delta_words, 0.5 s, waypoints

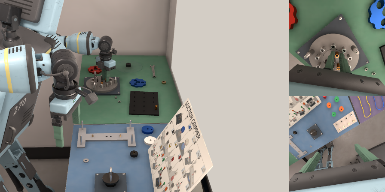R -192 657 930, 0 100 0, -23 0 -97, 110. L -171 1003 1931, 0 100 1, 72 0 -69, 17. Base. Camera 1047, 2 50 87, 100 -4 0

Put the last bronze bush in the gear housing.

R right 0 L up 16 open 1 B500500500
